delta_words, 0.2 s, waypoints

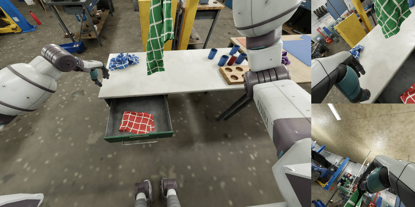R 31 -47 623, -61 50 61, -36 -86 36, 0, tips 20 55 153, 33 64 154, 5 64 156. L -336 471 490, -1 100 0, -25 0 -97, 51, tips 21 -22 153, 30 -93 155, 6 -93 154. Base. Camera 1444, 0 84 55, 100 0 0

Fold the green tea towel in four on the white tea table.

R right 0 tipaway 0 open 1t504530486i496483492m501487493 L right 0t500500500i500499500m500500499 B500500500
